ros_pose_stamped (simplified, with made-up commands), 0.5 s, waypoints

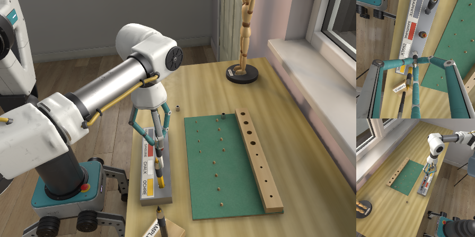R 464 -304 871, 0 0 -100, 96 -29 0, 11, tips 0 -13 198, 10 5 198, -10 6 198. Base. Camera 499 -843 1411, 4 76 -65, 99 -12 -8
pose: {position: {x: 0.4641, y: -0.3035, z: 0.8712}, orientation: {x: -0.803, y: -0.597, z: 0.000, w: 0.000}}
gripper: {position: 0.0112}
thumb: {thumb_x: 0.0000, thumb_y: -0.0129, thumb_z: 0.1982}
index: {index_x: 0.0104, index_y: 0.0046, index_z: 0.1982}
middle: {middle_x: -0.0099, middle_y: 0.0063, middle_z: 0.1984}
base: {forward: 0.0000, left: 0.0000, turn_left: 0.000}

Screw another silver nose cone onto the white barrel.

pose: {position: {x: 0.4633, y: -0.3043, z: 0.8697}, orientation: {x: -1.000, y: 0.029, z: 0.000, w: 0.000}}
gripper: {position: 0.0000}
thumb: {thumb_x: 0.0000, thumb_y: -0.0042, thumb_z: 0.1953}
index: {index_x: -0.0039, index_y: -0.0028, index_z: 0.1922}
middle: {middle_x: 0.0023, middle_y: -0.0003, middle_z: 0.1936}
